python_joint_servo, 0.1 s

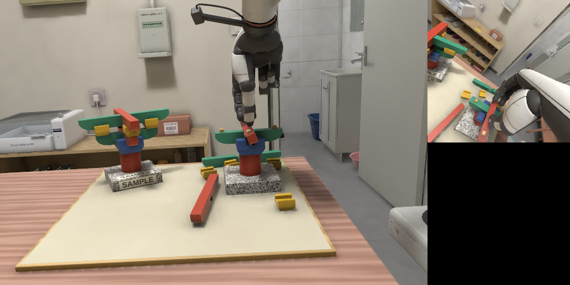R joints -12 3 92 -74 114 65, 540 -37 174, 0 0 -100, 0 -100 0, 33, tips 21 39 177, 34 93 178, 9 94 178, -14 57 93, -30 55 85. Torso joints 383. Base. Camera 611 768 324, 1 -97 -25, -100 1 -6
arm.servo_j([-0.205, 0.047, 1.609, -1.285, 1.988, 1.131])
arm.gripper.move(0.033)
arm.move_thumb(0.021, 0.039, 0.177)
arm.move_index(0.034, 0.093, 0.178)
arm.move_middle(0.009, 0.094, 0.178)
arm.move_ring(-0.014, 0.057, 0.093)
arm.move_little(-0.030, 0.055, 0.085)
torso.move(0.383)
base.move(0.000, 0.000, 0.000)

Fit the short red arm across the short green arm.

arm.servo_j([-0.196, 0.019, 1.617, -1.261, 1.940, 1.081])
arm.move_index(0.034, 0.094, 0.178)
arm.move_little(-0.030, 0.055, 0.084)
